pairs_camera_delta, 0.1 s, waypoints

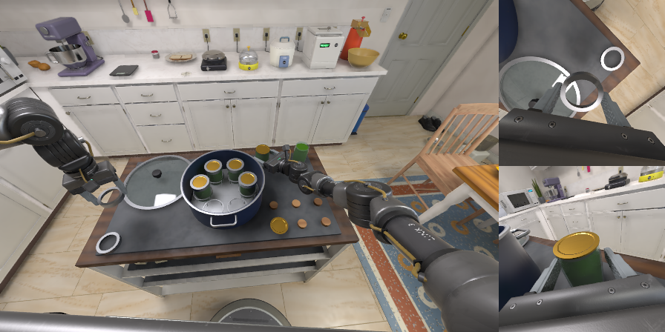R 64 -54 883, -66 -38 65, 74 -50 46, 81. L -456 97 594, 0 68 74, -86 38 -35, 72. Camera 682, 0 -68 -73

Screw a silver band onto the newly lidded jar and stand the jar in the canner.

R: position x=+0 y=+0 z=+0 grip=-46 | L: position x=+0 y=+0 z=+0 grip=-10
